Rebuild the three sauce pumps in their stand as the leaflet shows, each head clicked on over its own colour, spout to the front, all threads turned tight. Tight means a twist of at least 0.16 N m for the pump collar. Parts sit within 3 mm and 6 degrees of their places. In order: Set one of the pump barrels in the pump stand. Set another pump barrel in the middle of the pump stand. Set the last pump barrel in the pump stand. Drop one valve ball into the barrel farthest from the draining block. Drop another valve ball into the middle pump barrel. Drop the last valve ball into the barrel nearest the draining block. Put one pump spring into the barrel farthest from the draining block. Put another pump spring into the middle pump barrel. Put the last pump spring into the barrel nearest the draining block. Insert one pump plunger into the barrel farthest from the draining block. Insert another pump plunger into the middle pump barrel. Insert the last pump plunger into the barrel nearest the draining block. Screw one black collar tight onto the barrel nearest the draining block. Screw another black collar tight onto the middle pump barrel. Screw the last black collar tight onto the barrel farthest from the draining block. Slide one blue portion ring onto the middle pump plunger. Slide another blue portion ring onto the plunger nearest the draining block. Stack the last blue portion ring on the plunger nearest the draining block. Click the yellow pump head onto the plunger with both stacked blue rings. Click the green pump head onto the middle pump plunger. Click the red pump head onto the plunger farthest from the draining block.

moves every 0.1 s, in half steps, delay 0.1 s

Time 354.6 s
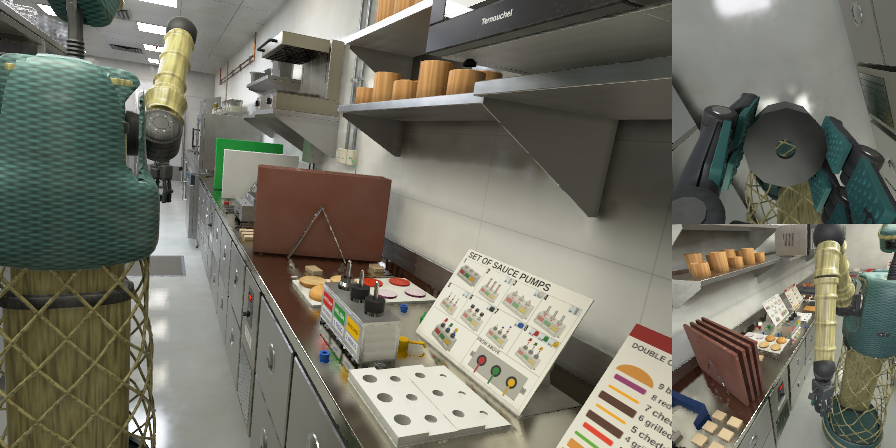C511 R315579727500600500594500467052e341414683

R501498497 B499499429
R502498499500502500500 B499499426
B499499423
B499499420
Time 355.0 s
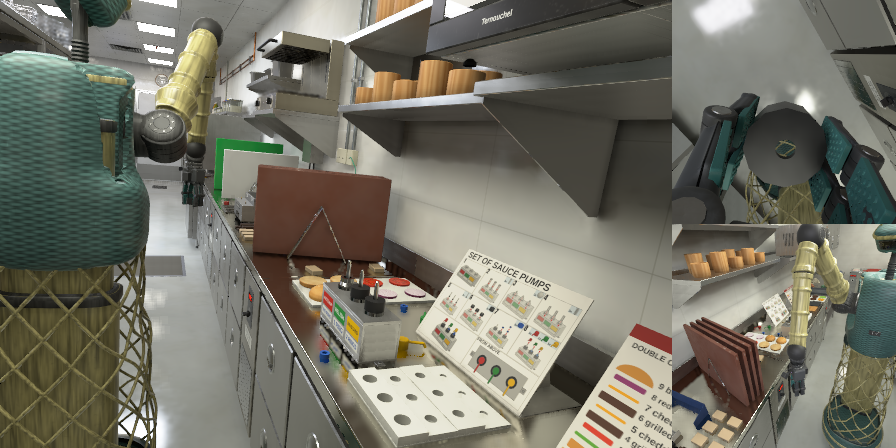C511 R352579723500600500585500447052e368414675

B499499418
B499499416
R499500498 B499499416
R499500498 B499499415
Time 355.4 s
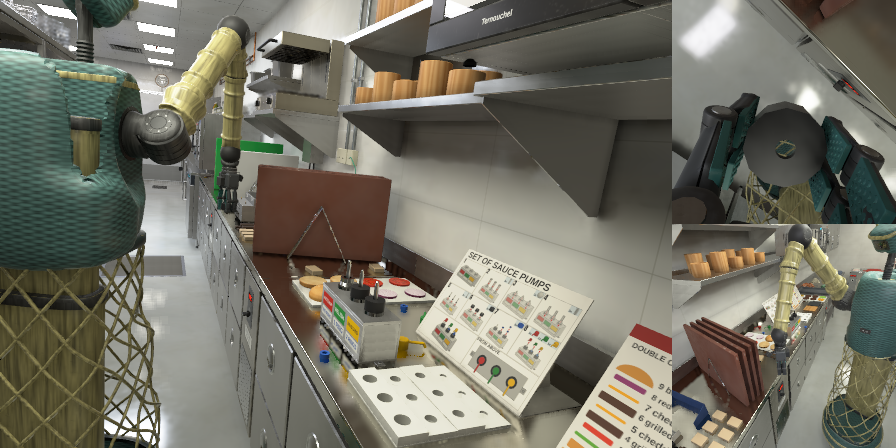C511 R393579709500600500568500427052e396414658

B499499415
B499499415
B499499416
B499499416
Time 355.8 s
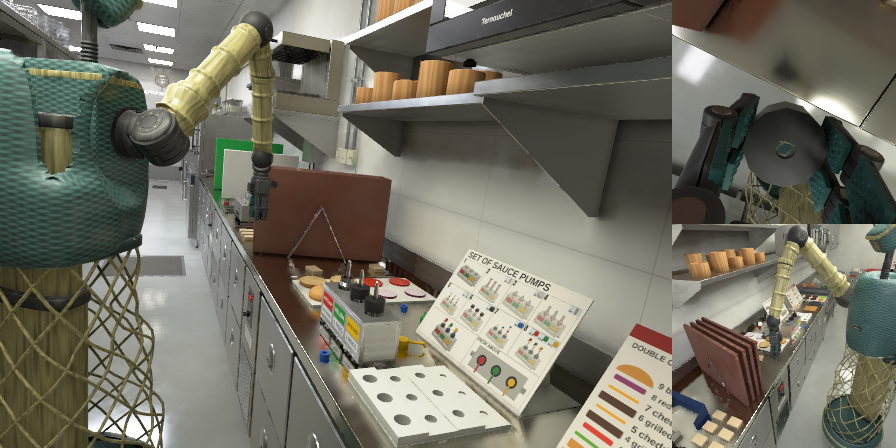C511 R430579684500600500548500412052e419414634

B499499418
B499498419
B499498422
B499498425
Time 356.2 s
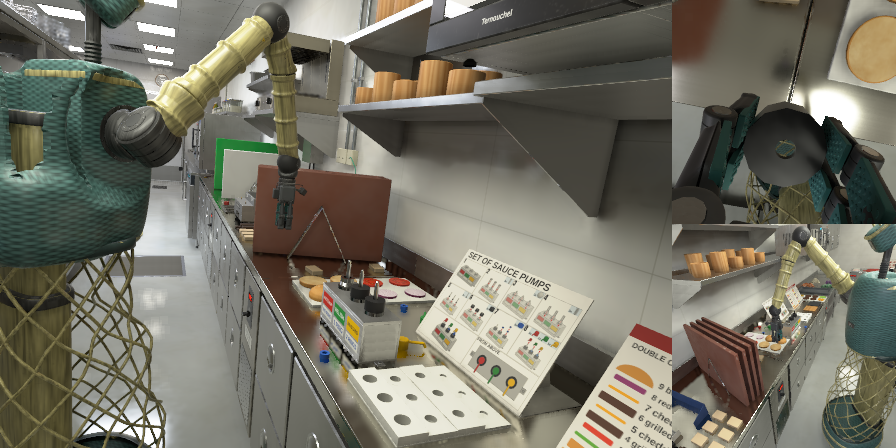C511 R458579652500600500524500403052e436414606

B498498427
B498498431
B499498434
R498498501 B499498438
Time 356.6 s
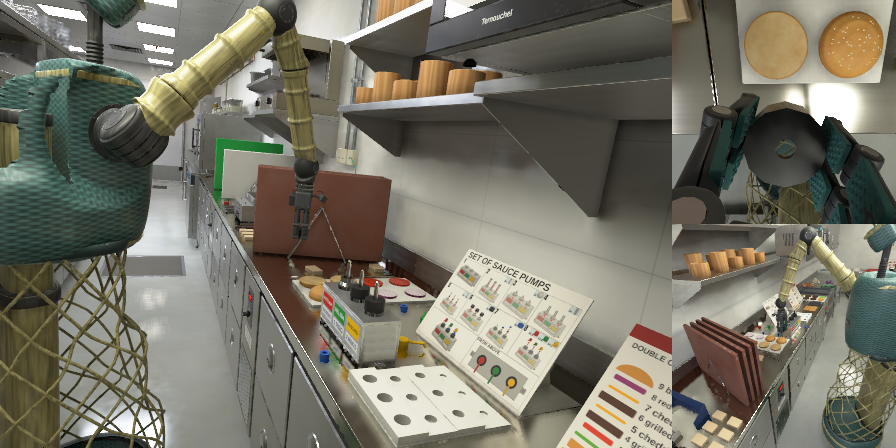C511 R475579618500600500503500400052e444414578

R499500503 B498498444
B498498448
B498498452
B498498458
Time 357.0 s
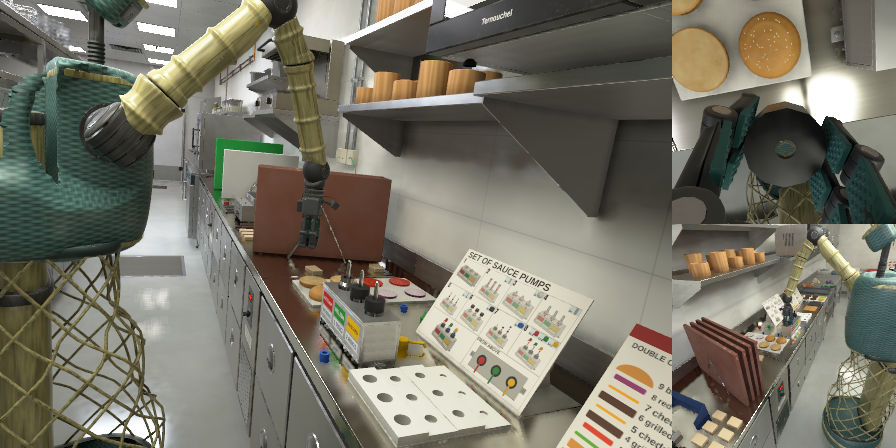C511 R484579591500600500486500401052e446414555

B498498464
R499500503 B498498469
B499498474
R499498503 B499497480
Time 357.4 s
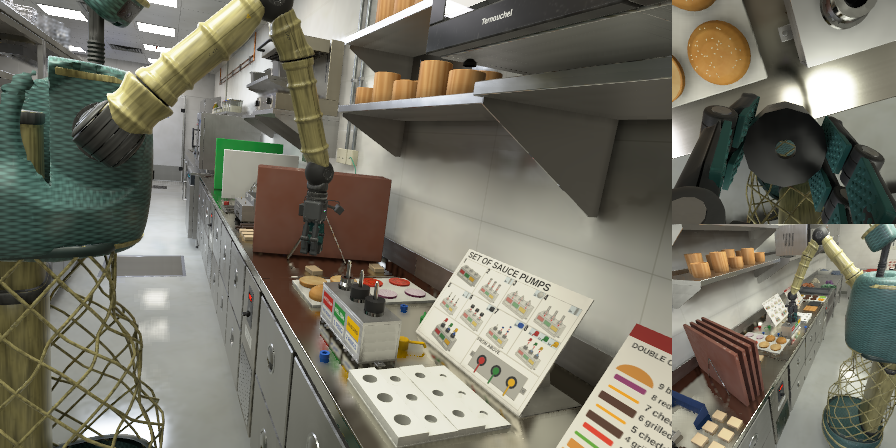C511 R486579573500600500476500403052e445414541

B499497487
R500500504 B499497493
R500500504500498500500 B503497498
B514497500
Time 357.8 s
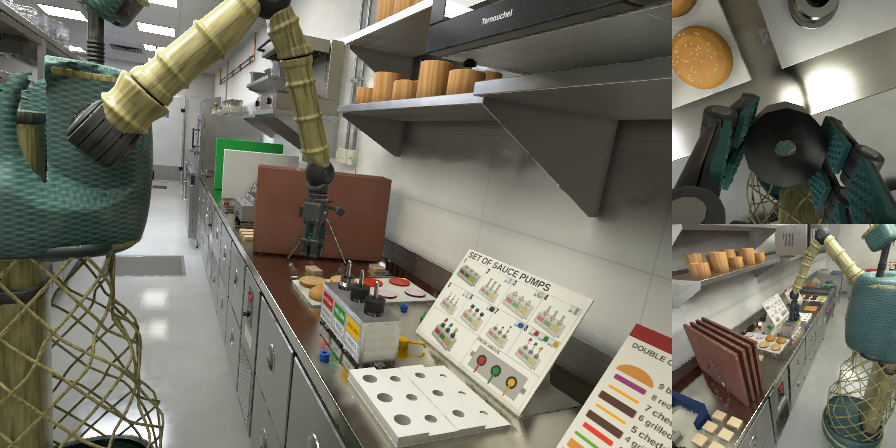C511 R487579567500600500472500404052e444414535

B528498505
B539498513
R507504506 B545499513
R502500504498500501500 B544500514
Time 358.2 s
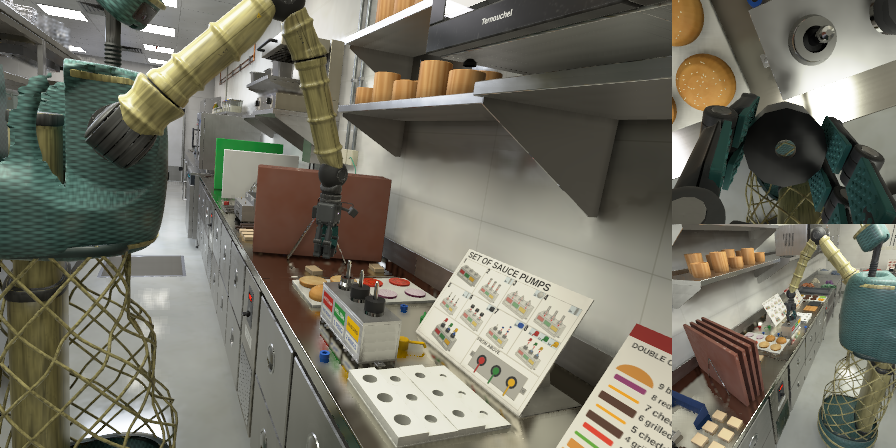C511 R499579569500600500471500404052e454414537

R496496500 B538500513
B526500511
B511500511
hold
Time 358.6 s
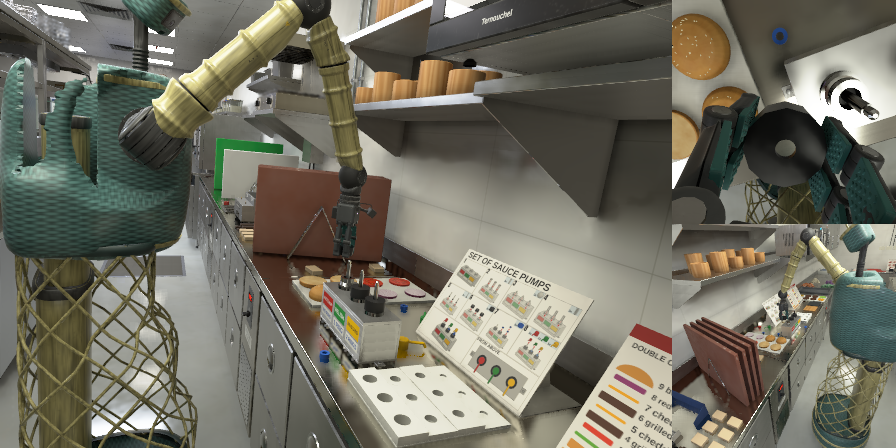C511 R512579579500600500473500404052e468414546

hold
hold
hold
hold
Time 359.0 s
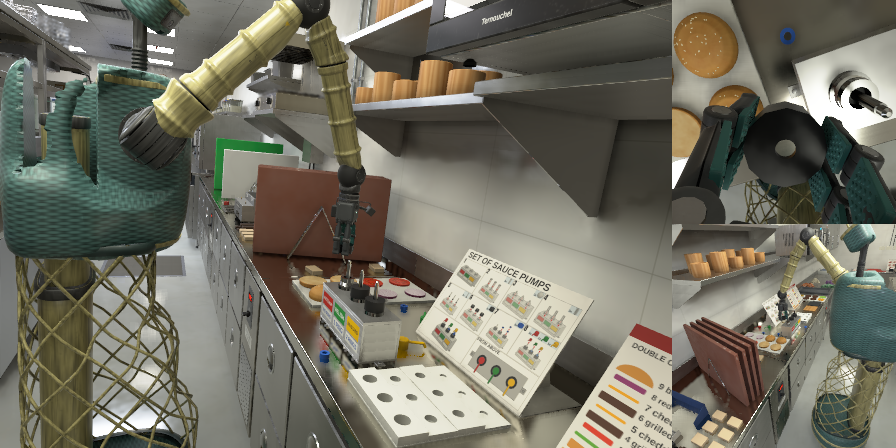C511 R511579581500600500474500404052e469414548

hold
hold
hold
hold
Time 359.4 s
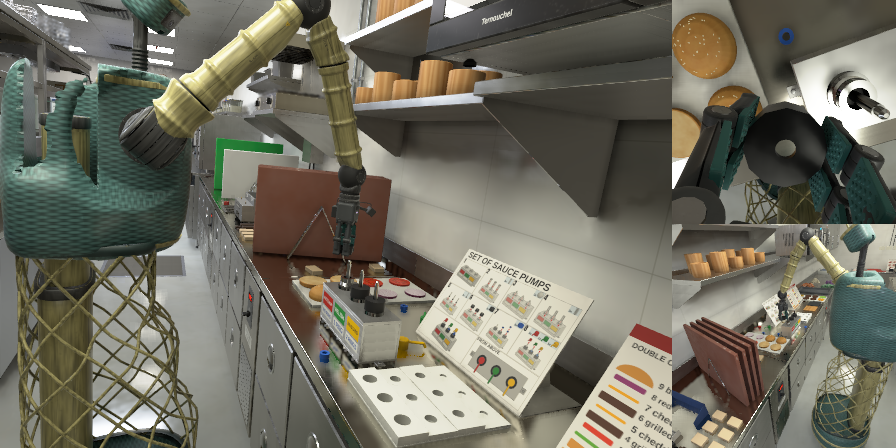C511 R511579580500600500473500404052e469414548

R503494492500472500500
R502488484500442500500
R503484480502426499500
R503484480500418500500
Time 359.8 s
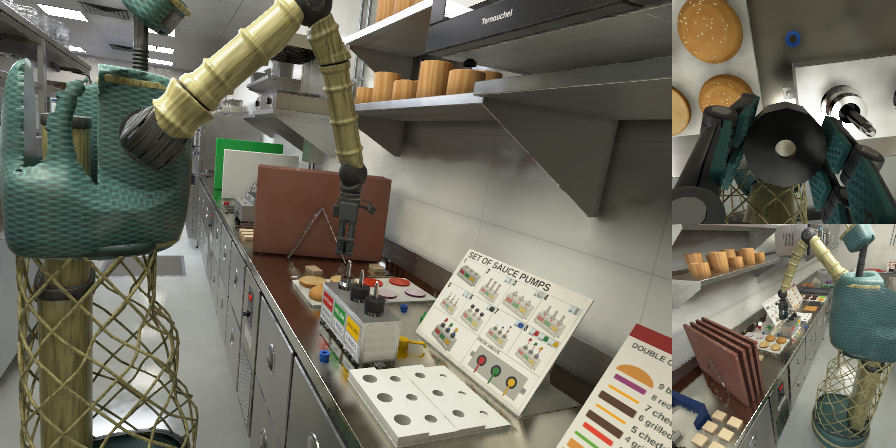C511 R512577578500600500502500400052e469414542

R502486484500414500500e517512413
R503488486500412500500
R502488484500414500500
R500488485500412500500
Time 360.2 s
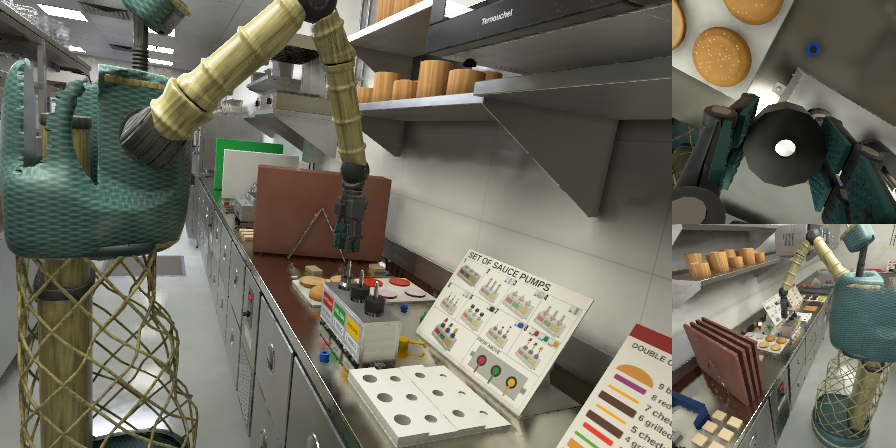C511 R513574574500600500562500422052e473416524

R501490487500414500500
R502490488502414499500e515534414
R504490488502412499500e514538412
R503490486500412500500e512538422
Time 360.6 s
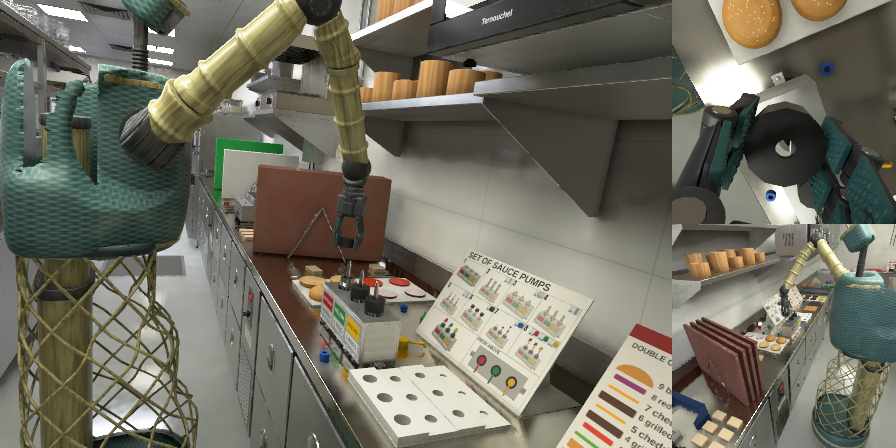C511 R513572571500600500597500476052e476421506

R501490487499412498500e510538429
R502490488501412497500
R502490488502412499500
R502490488500412500500
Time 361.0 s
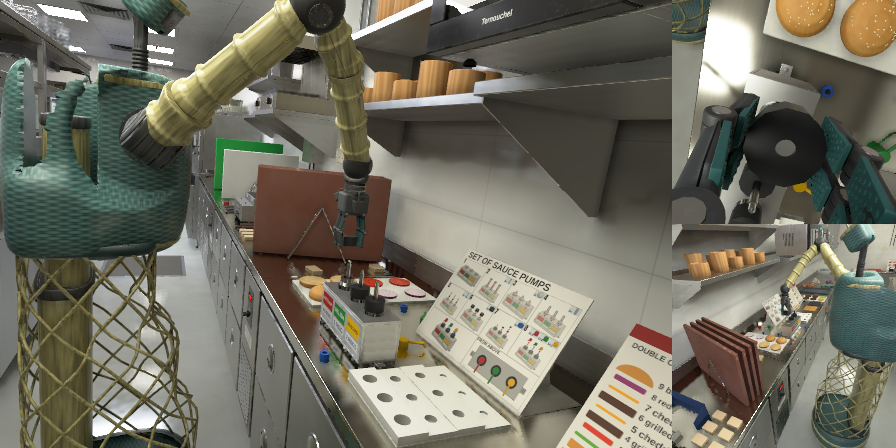C511 R514570568500600500591500542052e478429489

R503494486499414498500e504538447
R505496485499412498500e503542445
R504498483500412500500e503540449
R504500483500412500500e503538454
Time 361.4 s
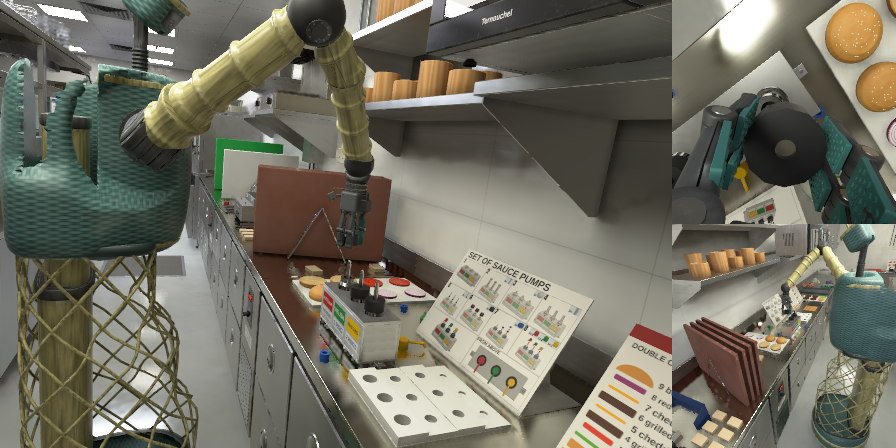C511 R515569565500600500546500589052e479438477

R505504485502412499500e502538458
R503508486502412499500e503538464
R502514488499412498500e506536472
R501520491499414498500e509536479
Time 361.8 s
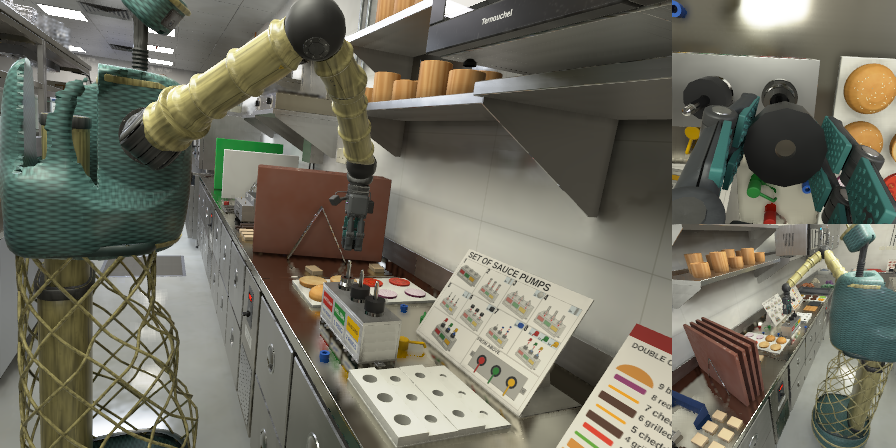C511 R516570561500600500481500598052e479446468

R502524495502420499500e509534485
R501530497502428499500e511530491
R498540501499456498500e516526502
R498546501e518520512
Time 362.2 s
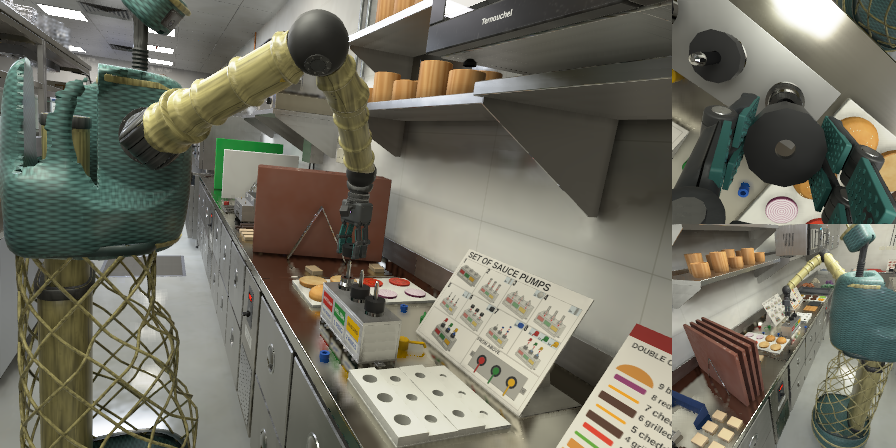C511 R516576560500600500431500572052e481454464

R498530501e510510509
R498510501e503502501
Re499500498
hold
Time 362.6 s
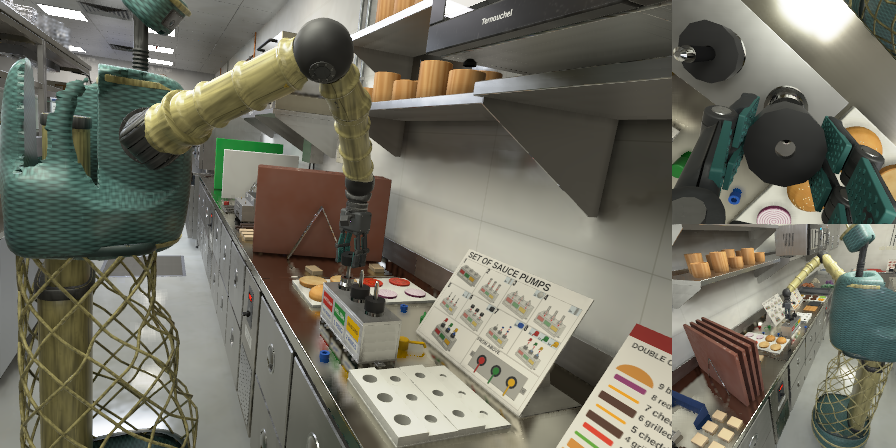C511 R516582560500600500429500571052e484456466

R499498503501500502500
R502502504496500506500
R502508504491500510500
R500510504489500511500
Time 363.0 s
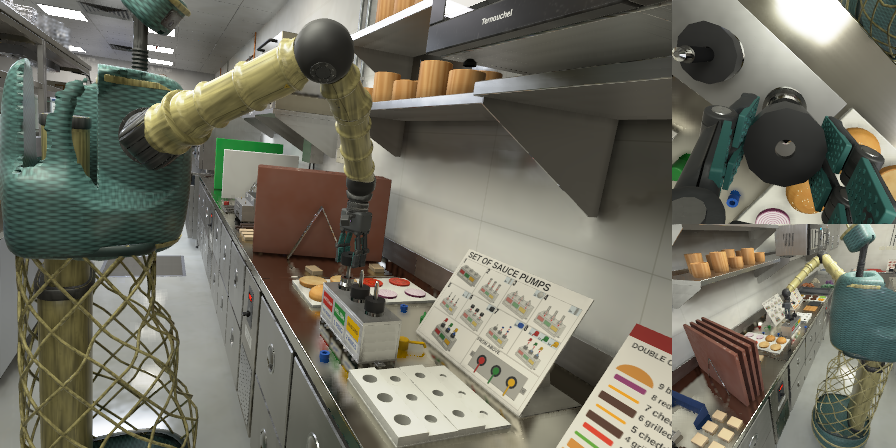C511 R516582560497600498429500571052e484456467

R500508504489500511500
R499504503
hold
hold
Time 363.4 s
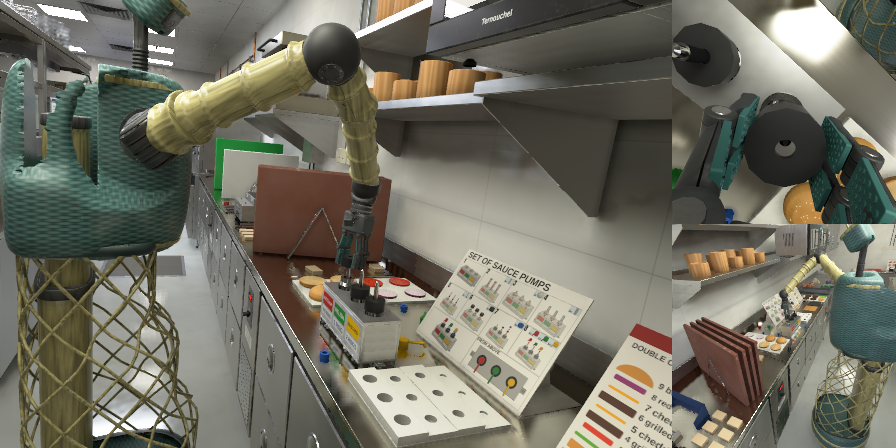C511 R516584561491599492429499571052e488456474

R498506501
R499514503498500501500
R499516503
R498514501
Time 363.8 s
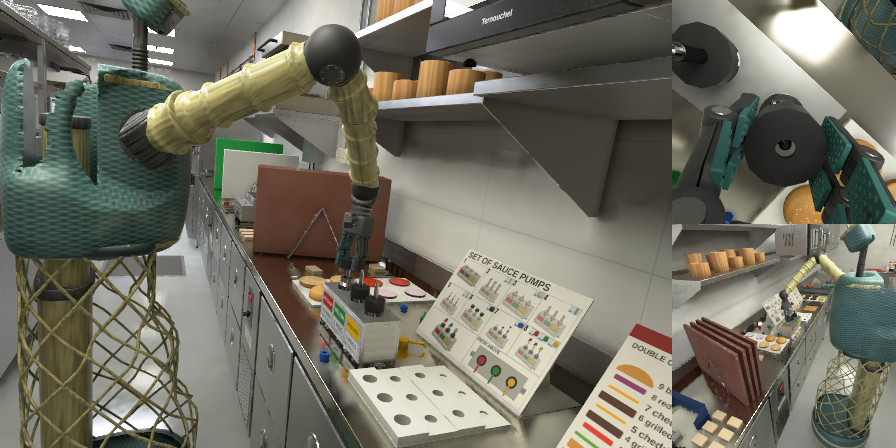C511 R516586561491599491429500571052e489457475

hold
hold
hold
hold
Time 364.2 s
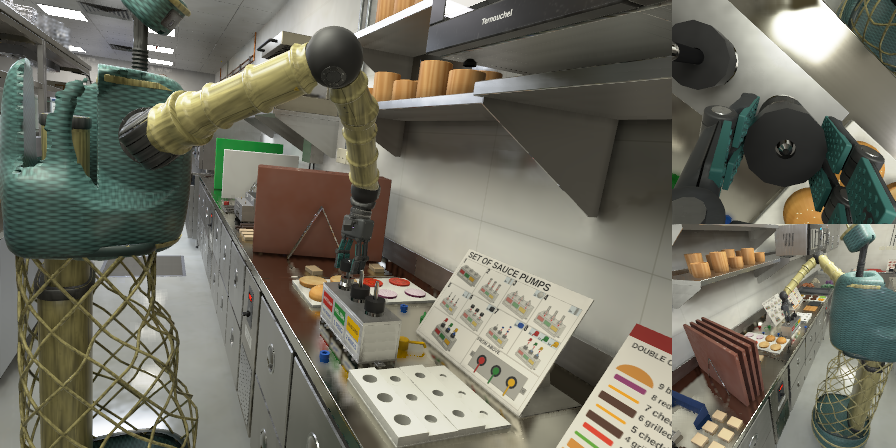C511 R516587560491599492429500571052e489457476

hold
hold
R499502503
R499504503
R501504502
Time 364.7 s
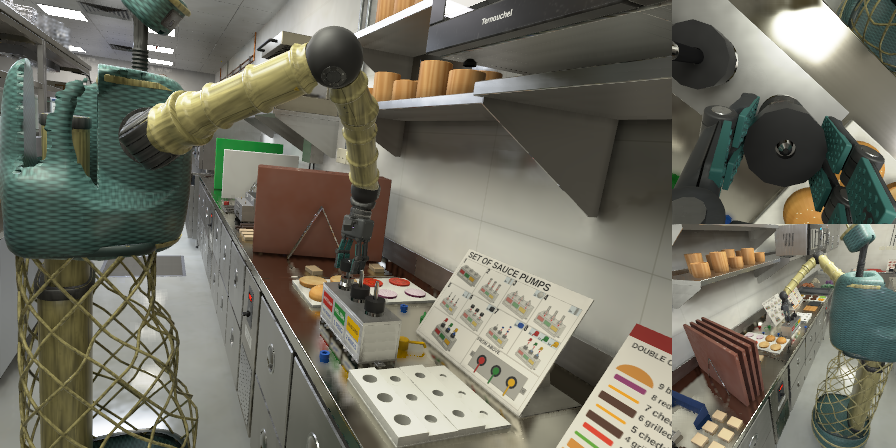C511 R516587561491599491429500571052e489457476

R501504502
R498508501
R498510501
hold
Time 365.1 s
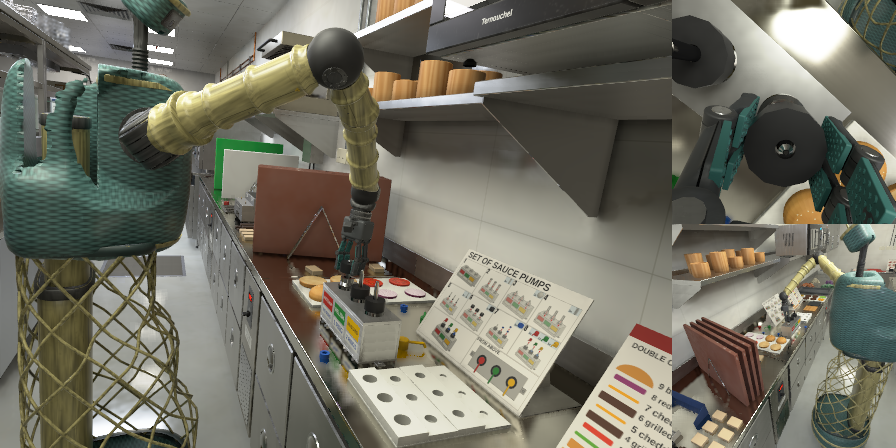C511 R516589561491599491429500571052e490458477

hold
hold
R499502498
R497498497
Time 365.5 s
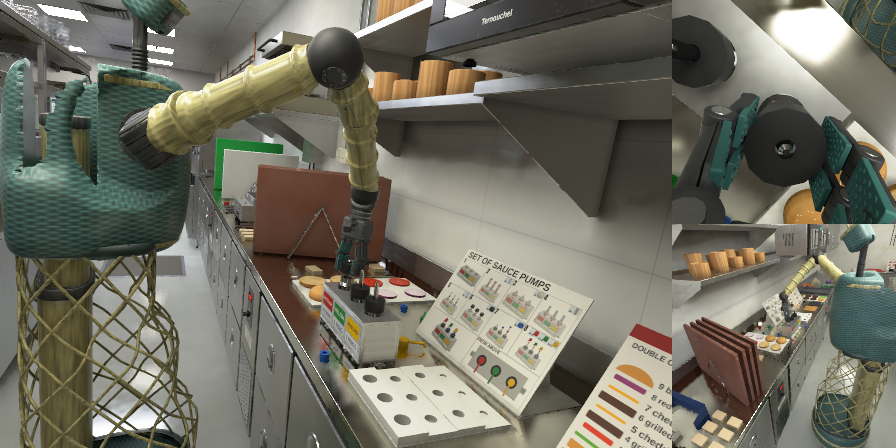C511 R516589561491599491429500571052e490457477

hold
R498502501
R499506503
R499508503
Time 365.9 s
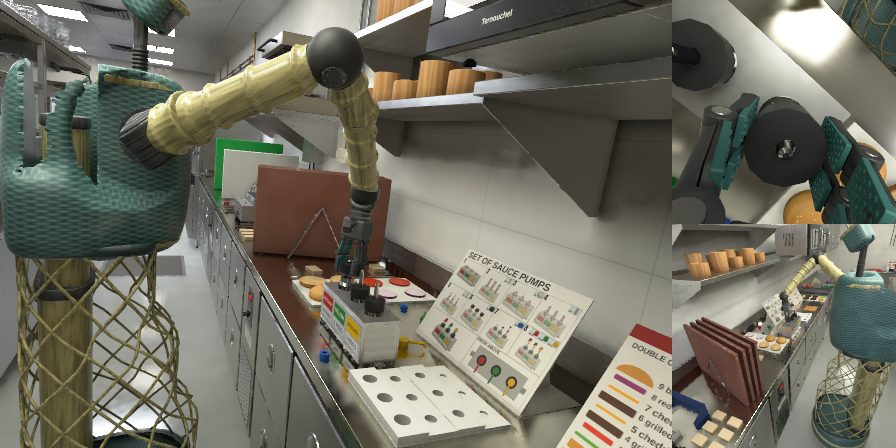C511 R516589560491599491429500571052e490458476

R498506501
hold
hold
hold
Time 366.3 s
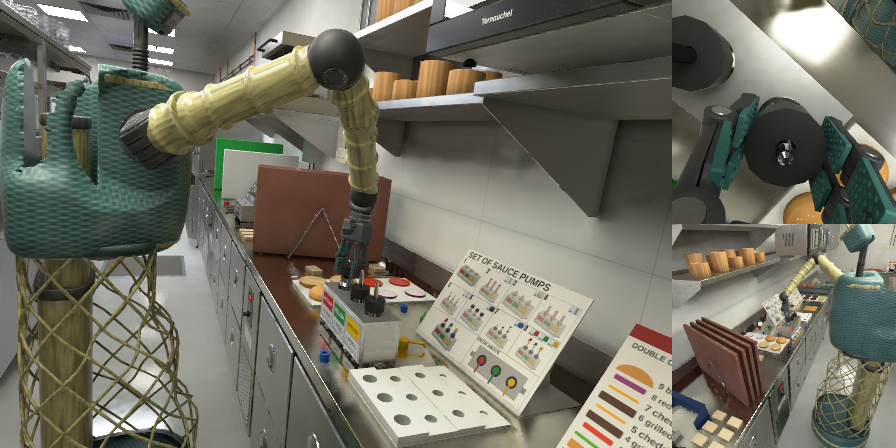C511 R516590560491599491429500571052e490458477

R501518502
R501536502
R501534502e513520510
R501522502
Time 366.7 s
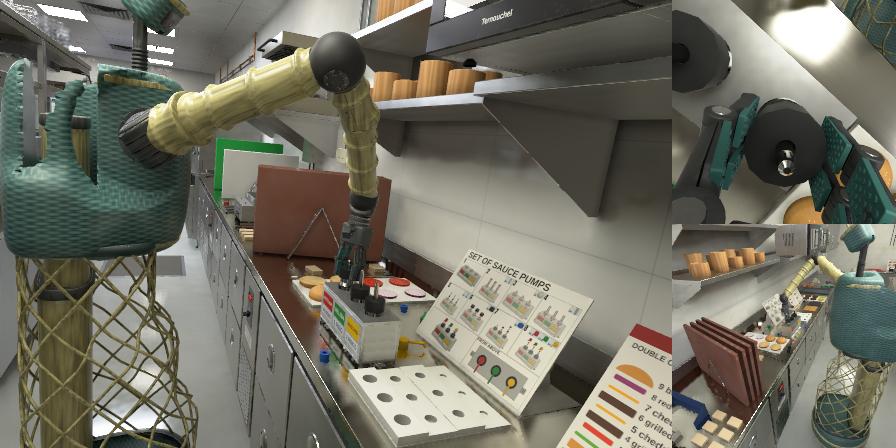C511 R516594560491599491429500571052e492459479

R498510501
hold
hold
R498500501500500500514
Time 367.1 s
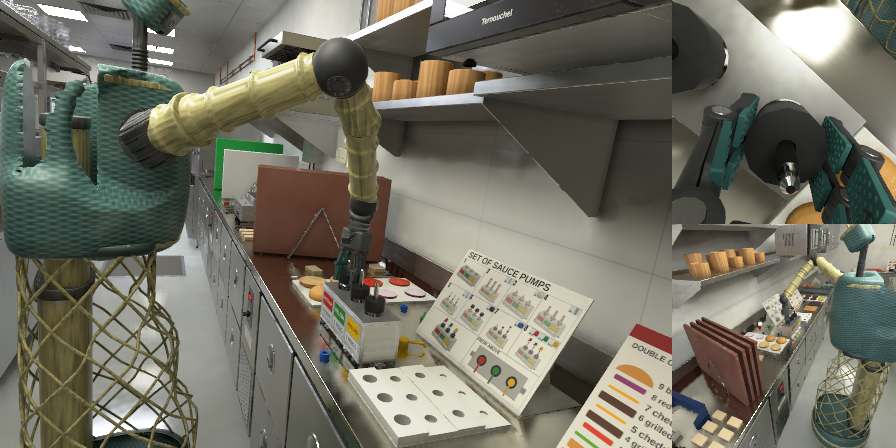C511 R516597561491599491429500571052e493461480

R497498503
hold
R500498500
R499498498
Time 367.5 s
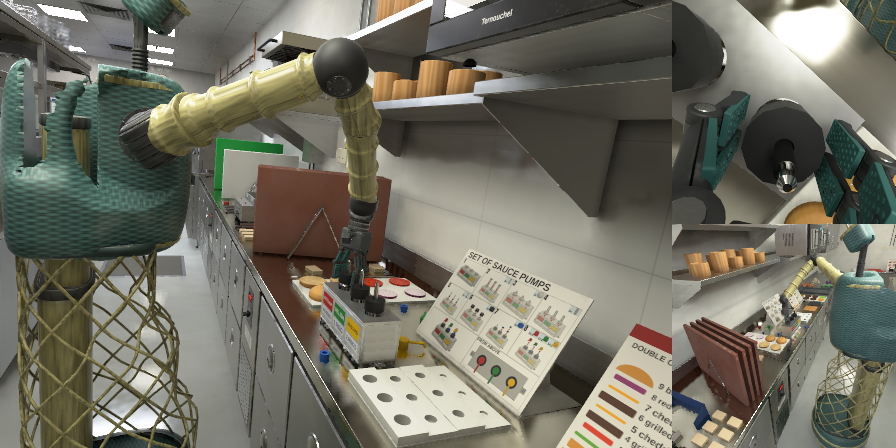C511 R516597561491599491429500571066e493461480

hold
hold
hold
hold
hold
